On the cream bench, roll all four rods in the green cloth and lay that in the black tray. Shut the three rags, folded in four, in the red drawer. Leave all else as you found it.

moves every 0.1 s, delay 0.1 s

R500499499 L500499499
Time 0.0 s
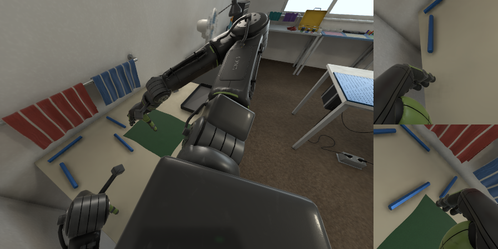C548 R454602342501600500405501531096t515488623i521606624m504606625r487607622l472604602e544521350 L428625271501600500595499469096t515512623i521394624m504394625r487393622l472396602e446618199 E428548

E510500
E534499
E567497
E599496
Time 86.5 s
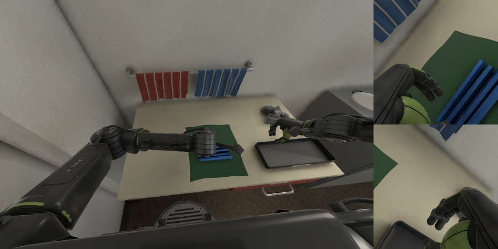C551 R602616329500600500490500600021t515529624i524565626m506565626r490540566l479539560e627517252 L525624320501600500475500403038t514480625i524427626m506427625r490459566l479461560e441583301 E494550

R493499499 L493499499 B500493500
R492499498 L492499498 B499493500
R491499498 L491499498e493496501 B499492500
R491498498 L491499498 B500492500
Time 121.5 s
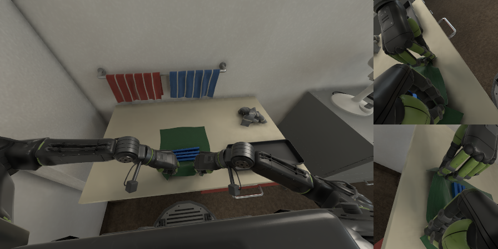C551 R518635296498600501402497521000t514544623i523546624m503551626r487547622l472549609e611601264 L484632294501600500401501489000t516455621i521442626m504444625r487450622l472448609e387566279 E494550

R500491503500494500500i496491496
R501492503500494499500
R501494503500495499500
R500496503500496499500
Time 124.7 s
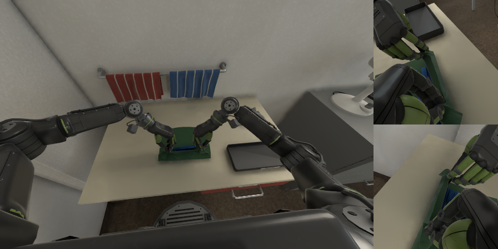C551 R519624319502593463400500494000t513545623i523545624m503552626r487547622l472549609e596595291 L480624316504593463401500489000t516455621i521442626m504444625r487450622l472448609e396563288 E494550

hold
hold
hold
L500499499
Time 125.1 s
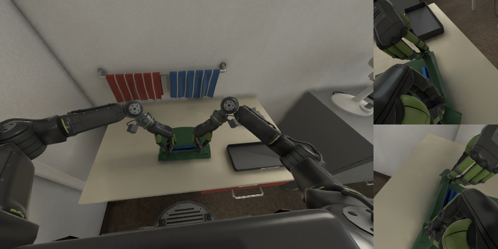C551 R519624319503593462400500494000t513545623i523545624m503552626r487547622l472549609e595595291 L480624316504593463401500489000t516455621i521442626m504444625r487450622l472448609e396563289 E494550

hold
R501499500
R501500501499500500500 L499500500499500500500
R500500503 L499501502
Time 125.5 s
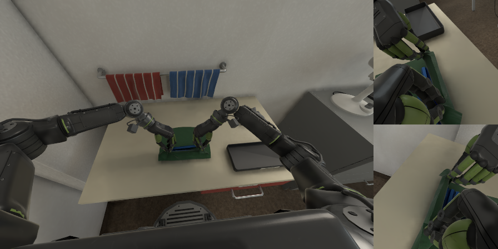C551 R520624319503593462400500494000t513545623i523545624m503552626r487547622l472549609e595595291 L480624316504593463401500489000t516455621i521442626m504444625r487450622l472448609e396563289 E494550

R499501505498500500500 L499502505498500500500
R499502507497500500500 L498503508497500500500
R500503510497500500500 L498503510497500500500
R500504511497500499500 L499503510497500500500
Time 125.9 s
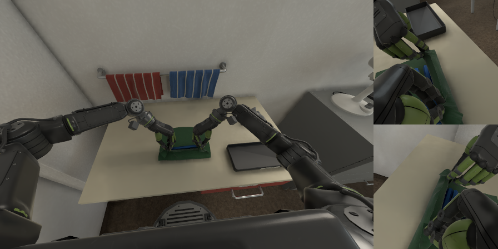C551 R519625322502591459400500494000t513545623i523545624m503552626r487547622l472549609e593595293 L479625319505591459401500489000t516455621i521442626m504444625r487450622l472448609e398565290 E494550

R499504511497500499500 L498504510497500500500
R499504511497500500500 L498505510497500500500
R499504511497500500500 L498505510497500500500
R499504511498500500500 L499504510497500500500
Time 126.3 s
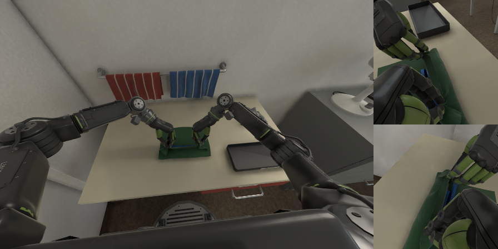C551 R519627327503589454400500494000t513545623i523545624m503552626r487547622l472549609e589595296 L479627324505589455401500489000t516455621i521442626m504444625r487450622l472448609e402567292 E494550

R499503511498500499500 L498504510497500500500
R500504510497500499500 L498504510498500500500e512500508
R500504510 L498505510498500500500e513501508
R499504510498500500500 L499504510498500500500
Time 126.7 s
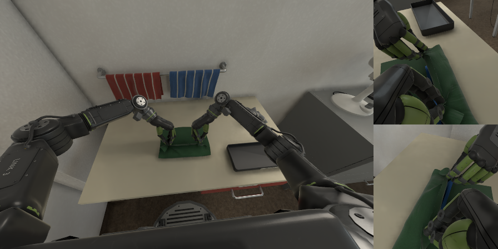C551 R518629332503587450400500494000t513545623i523545624m503552626r487547622l472549609e584594299 L479629329505587451401500489000t516455621i521442626m504444625r487450622l472448609e407568295 E494550

R499505510498500500500 L499505510498500500500
R499505510498500500500 L498505510498500500500
R500505511498500499500 L498505510498500500500
R500505510 L498505509
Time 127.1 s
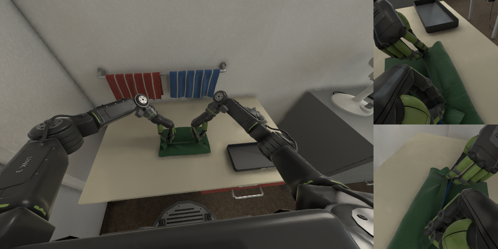C551 R518632337503585447400500494000t513545623i523545624m503552626r487547622l472549609e579593302 L478632333506585448401500489000t516455621i521442626m504445625r487450622l472448609e412570297 E494550

R499504508499500500500 L499505507499500500500
R499504506 L499504506499500500500
R499503504 L500502505
R500501503500500499500 L500501503
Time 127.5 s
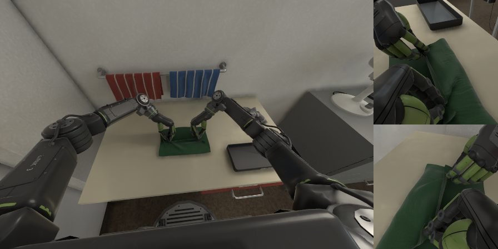C551 R517634340503584446400500494000t513546622i523545624m503552626r487547622l472549609e574591305 L478634337506584446401500489000t516455621i521443625m504445625r487450622l472448609e418572299 E494550

hold
R500499500500500500500
hold
hold
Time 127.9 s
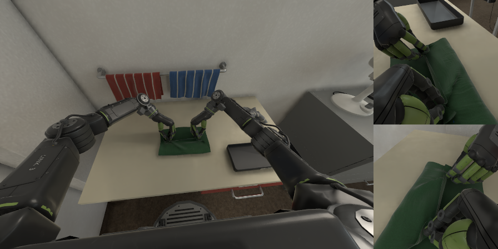C551 R518635341504584445400500494000t513546622i523545624m503553626r487547622l472549609e573591305 L478635338506584446401500489000t516455621i521443625m504444625r487450622l472448609e419573300 E494550

hold
hold
L499499499
L499499498
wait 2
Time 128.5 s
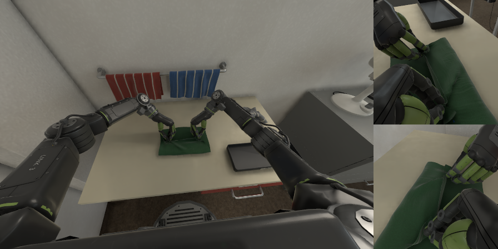C551 R518635341503584445400500494000t513546622i523545624m503553626r487547622l472549609e573591305 L478635338506584446401500489000t516455621i521443625m504444625r487450622l472448609e419573300 E494550

hold
Rt504513494i497494497m502494496r500502500l500501500 L499499499499500500500t501491496i500511496m500505497r500499500l500499500
Rt503499499i498504500m501503498r499511501l499507501 L499499500t500503500i500501499m500497499r500492500l500493501
R501499500t502484502i499519503m501511500r499520500l499518501 L499499500t499516503i500491500m500489500r500483501l500484500
Rt502478503i500520502m500515500r500517500l500519500 Lt499520503i500487500m501487500r500480501l500486500
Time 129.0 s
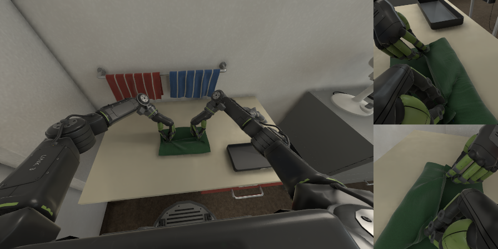C551 R518635341503584445400500494000t513545622i522546624m504554626r487550622l472551610e573591305 L477635338506584446401500489000t516456621i521443625m504444625r487448622l472446610e419573300 E494550

R500499500t503480502i500520500m500514500r501509499l501514499 Lt499518503m500488501r500488499l501488499
R500499500t501489501i499512499r501507500 L499499500t500509501i500494500m500494500r500494499l501492500
Ri499506499l501504499 Lr500499499
R501498500t500499500r500504500
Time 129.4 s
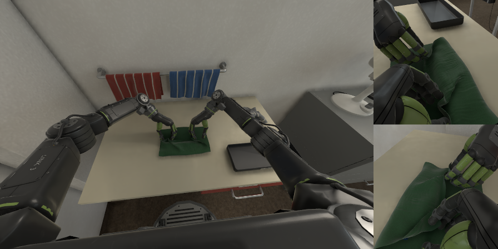C551 R518635342503584445400500494030t515524625i522568626m504569625r487566622l472570609e573590306 L477635338506584446401500489031t515476625i521430625m504430625r487430622l473430609e420573300 E494550

Rt500501500 L500498499
R500499500l500501500
L499499500
R500499499
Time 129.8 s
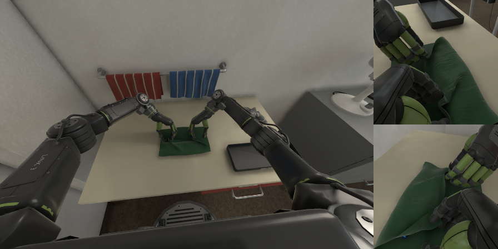C551 R518635342503584445400500494032t515524625i521570625m504571625r487570622l472572609e572590306 L477635338506584446401500489031t515476625i521430625m504430625r487430622l473427610e420573300 E494550

L500499499
hold
hold
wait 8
R501494503502500500500t500492500i500508500m500507500r500508500l500507500 L498495501502500500500
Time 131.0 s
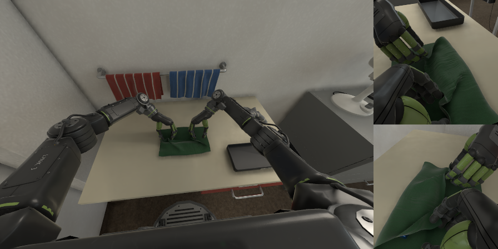C551 R518635342503584445400500494031t515524625i521570625m504571625r487570622l472572609e572590306 L477635339506584446401500489032t515476625i521430625m504430625r487430622l473427610e420573300 E494550

R503489507504500500500t500480500i500520500m500519500r500517500l500520499 L496491504503500501500
R504484506507502500500t500477500i500522500m500521500r500518501l500521498 L494487504505500501500
R504482501510504500500m500516500r500515500 L493484503507499501500
R504483497510508500500r500509499 L490483500509496502500
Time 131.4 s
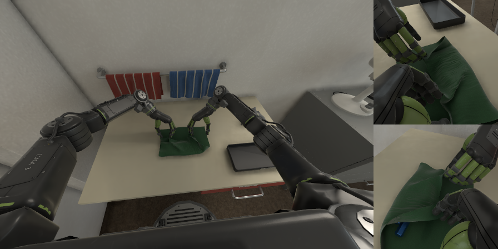C551 R519630345503588452400501496070t515505625i521590626m504589626r487587622l472592608e575589306 L475631340505587450401499489032t515476625i521430625m504430625r487430622l473427610e418571300 E494550

R504485495509512500500r500505499 L488484496509493502500e469484489
R504488493508514499500 L487486495508492502500
R503490493507515499500 L487488495506491502500
R502492494505515500500 L487491495506490501500
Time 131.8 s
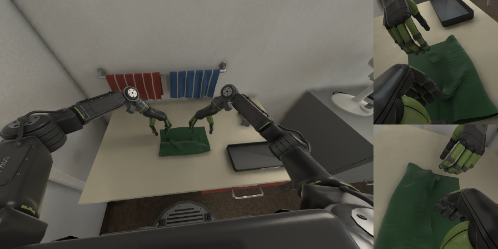C551 R521625344496594465401501514078t515500625i521593625m504593626r487594621l472594607e587591300 L470625340506592463402498479032t515476625i521430625m504430625r487430622l473427610e405564295 E494550

R503494494505515500500 L487492495506490501500
R503496494505515499500 L487492494506490501500
R502496493505515499500 L487492494506490501500
R501497493505515498500 L485493493506490501500
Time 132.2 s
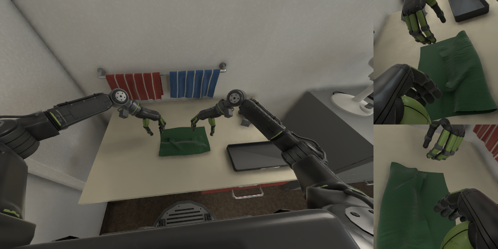C551 R522623342490596474407500536078t515500625i521593625m504593626r487594621l472594607e596593293 L464622339510596472407499464032t515476625i521430625m504430625r487430622l473427610e394561287 E494550

R501499493505515497500 L485493493506490502500
R500499493505515497500 L485493493506490502500
R499499493505515497500 L484493493506490502500
R497499492505515497500 L483494493505490503500
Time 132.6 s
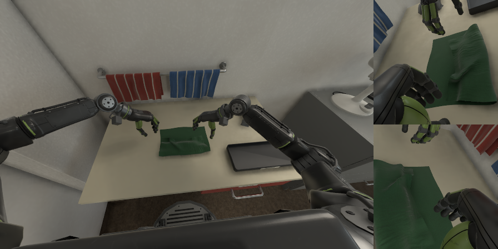C551 R522623340490598484418500557079t515500625i521593625m504593626r487594621l472594607e602593287 L457620337510598483414500450032t515476625i521430625m504430625r487430622l473427610e385557279 E494550

R497499492504515496500 L484494493505490504500e488488484
R496499492504515496500 L484494493505490504500e489488484
R495499492504515496500 L483494493505490504500e489492482
R495499492503515496500 L483495492504490504500e490492483
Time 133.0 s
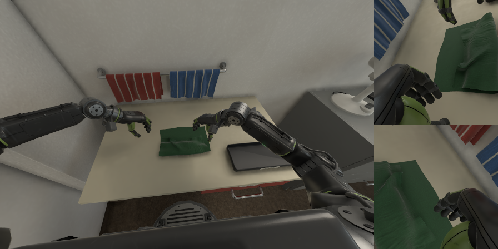C551 R520622337493599493433500574079t515500625i521593625m504593626r487594621l472594607e603595285 L450617335507599492422500437032t515476625i521430625m504430625r487430622l473427610e379552270 E494550

R495499492503515496500e491506503 L483496492504490503500
R495499493503513496500 L484497493503491503500
R495498494503511497500 L487497494503493504500
R496499495501509497500 L490498495502494503500
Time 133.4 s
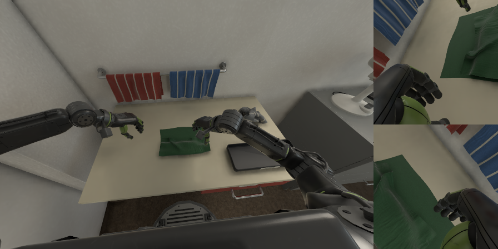C551 R518622335498600499450500587079t515500625i521593625m504593626r487594621l472594607e599598286 L442616332502600498432500426032t515476625i521430625m504430625r487430622l473427610e375549262 E494550

R498500496500506498500 L493498496501496502500
R500499498500503499500
R501500499 L500499499
L501499499500500500500
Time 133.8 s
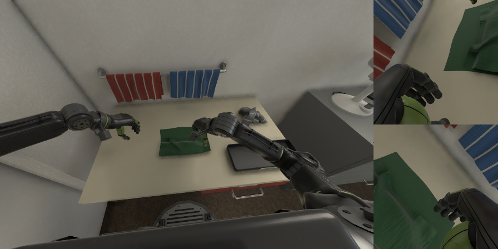C551 R517622333500600500457500590079t515500625i521593625m504593626r487594621l472594607e596600287 L440616331500600500436500423032t515476625i521430625m504430625r487430622l473427610e373549259 E494550

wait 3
R501499499
hold
L502499500
hold
L501499499
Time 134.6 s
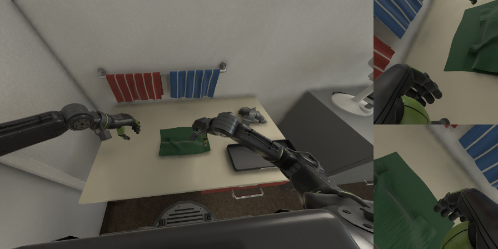C551 R517622333500600499457501590079t515500625i521593625m504593626r487594621l472594607e596600287 L440616331500600500436500423032t515476625i521430625m504430625r487430622l473427610e373549259 E494550

hold
R499499498501501500500t500494500i500507500m500507500r500507500l500506498
R496499496501503500500
R492501494501505501500l500504498
R487503492501508501500l500502499
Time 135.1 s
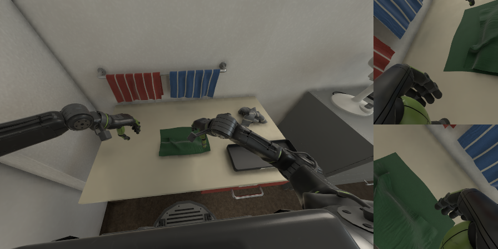C551 R516623333500600500460500592090t515494625i521600625m504599626r487600622l472599605e595601287 L440616331500600500436500423032t515476625i521430625m504430625r487430622l473427610e373549259 E494550

R483505491501510500500
R480507491501510500500l500500501
R479509492500511500500l500500501
R479510492500511500500
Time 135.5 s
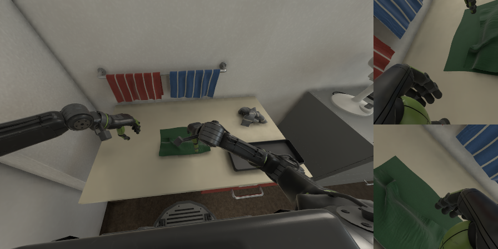C551 R508626329500600502474498596091t515494625i521600625m504600626r487600622l472600604e586606287 L440616331500600500436500423032t515476625i521430625m504430625r487430622l473427610e373549259 E494550

R479511493500510500500
R480513494500509500500
R485515495500507500500l501499501
R493517497501504500500
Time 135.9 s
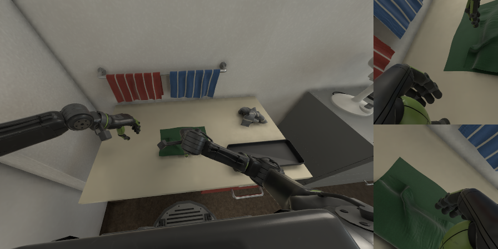C551 R499631327500600502488499599092t515494625i521600625m504600626r487600622l472600604e573611287 L440616331500600500436500423032t515476625i521430625m504430625r487430622l473427610e374549259 E494550

R499516499l500499500
R501511500l500501500
R501507499
Rl500500501
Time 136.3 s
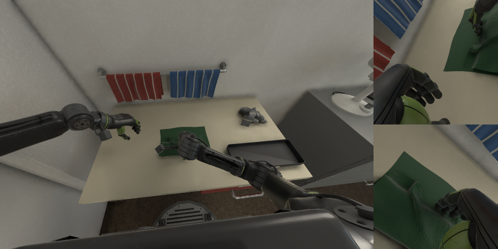C551 R498637327500600502491498600092t515494625i521600625m504600626r487600622l472599605e571614284 L440616331500600500436500423032t515476625i521430625m504430625r487430622l473427610e373549259 E494550

Rl500501500
hold
hold
hold
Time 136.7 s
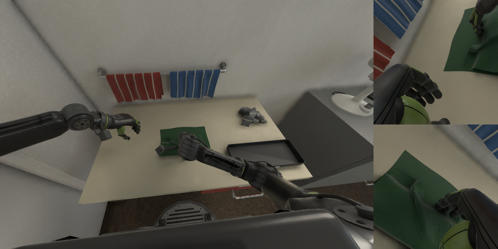C551 R498638326500600502491498600092t515494625i521600625m504600626r487600622l472600604e572614284 L440616331500600500436500423032t515476625i521430625m504430625r487430622l473427610e374549259 E494550

R501499499t500504500i500493500m500495500r500494500l500497502
R501499498t500510500i500487500m500489500r500488500l500492504
R501499497t500510500i500488500m500489500r500488500l500491504
R501499497t500509499i500488500m500488500r500488500l500489503
R501499497t500509499i500488500m500488499r500488500l500488502e502498502
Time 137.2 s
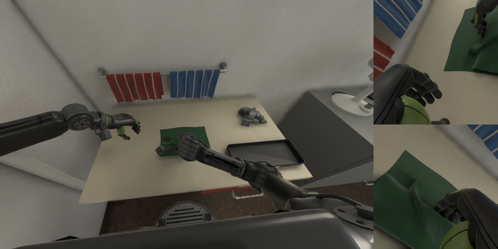C551 R498638326500600502491498600073t515502625i521590625m504591626r487590622l472594608e572614283 L440616331500600500436500423032t515476625i521430625m504430625r487430622l473427610e374549259 E494550

R501499497t500510500i500495500m500489500r500495500l500490500
R501499497t500510500i500495500m500495500r500495500
R501499496t500501500i500495500m500498500
R501500496i500495500m500499499
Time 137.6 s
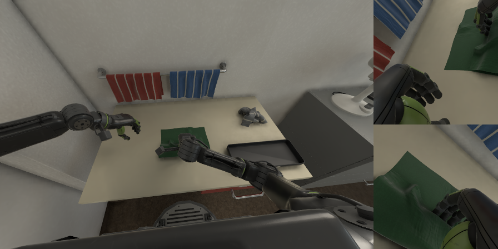C551 R498638325500600503491498600062t515506624i521584625m504583626r487582622l472580609e572614284 L440616331500600500436500423032t515476625i521430625m504430625r487430622l473427610e374549259 E494550

R501500496t500503500i500499500r500497500
Rt500511500i500497500m500497499
R501499497t500516500i500494500m500496500
R501499497t500517499i500492499l500499500
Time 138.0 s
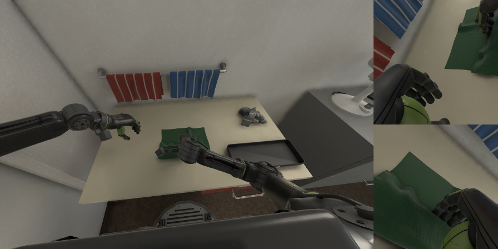C551 R498638324500600502491498600063t516506624i521584625m504583625r487581622l472580609e572614283 L440616331500600500436500423032t515476625i521430625m504430625r487430622l473427610e374549259 E494550

R501500496m501495499r500497500
Rt500516499
R501500497m500494499r501496500
hold
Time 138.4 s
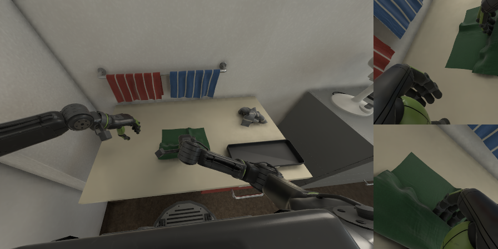C551 R498638323500600503491497600061t516508624i521584625m504584625r487581622l472580609e572614283 L440616331500600500436500423032t515476625i521430625m504430625r487430622l473427610e374549259 E494550

R501500498
hold
hold
R501499499498500500500t500518499i500489500m500493500
R501499500496500500500t500519499
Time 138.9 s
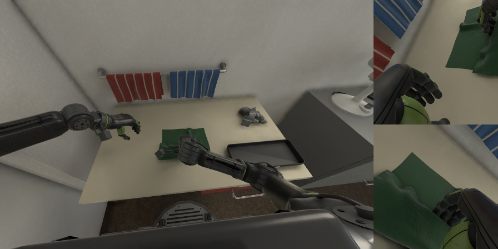C551 R498638323500600502490498600061t516508624i521584625m504584625r488581622l472580609e572614283 L440616331500600500436500423032t515476625i521430625m504430625r487430622l473427610e374549259 E494550

R501498501495500500500m500493499
R501498501493500500500
R501498502492501500500l500499500
R501498503491500499500r500496499
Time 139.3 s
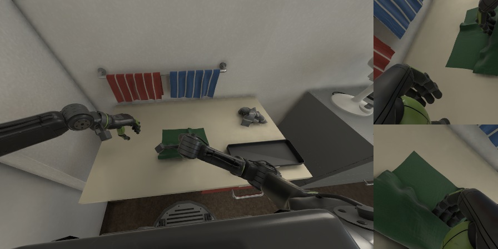C551 R498637323500600494490506599059t516509625i521584626m504583625r488580622l472580609e571614284 L440616331500600500436500423032t515476625i521430625m504430625r487430622l473427610e374549259 E494550

R501497503490500499500t500516498
R501497503490500499500t500510499i500493499m500495499l500499500
R501498502490500499500t500507500i500494500m500496500r500497500l500498500
R501499502490500499500t500506500m500495500r500497500
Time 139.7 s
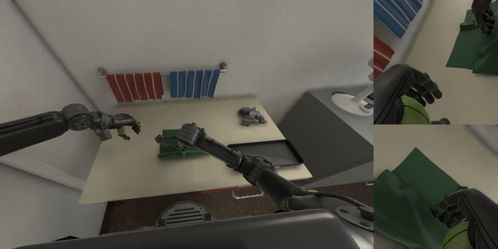C551 R498635324502598480491520598055t515512624i521582625m504581625r488578621l472578609e568612287 L440616331500600500436500423032t515476625i521430625m504430625r487430622l473427610e374549259 E494550

R501498503490500499500t500507500i500494500r500497500l500498500
R501498503490500499500t500509499i499494499e496491512
R500498502490500499500t500510499i499493499m500495500r500498500e500487516
R500498503490500500500t500511499i500492500m500495500r500498500l500498500e501485516
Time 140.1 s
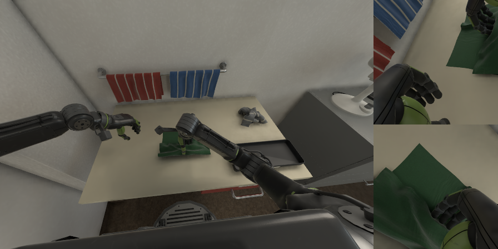C551 R498634325504594466491534594051t515514624i521580625m504579625r488575621l472576609e565610291 L440616331500600500436500423032t515476625i521430625m504430625r487430622l473427610e374549259 E494550

R501498503490500500500t500512499i500492500m501494500r500497500l500497500e501485515
R501498503491500499500t501513498i500492499m501493499r500497500e500485515
R500497503491500499500t501511498i500492499m500493499r500494500l501495500e499485515
R500496504491500500500t501510498i500492499m500493499r500494500l501494500e499485514
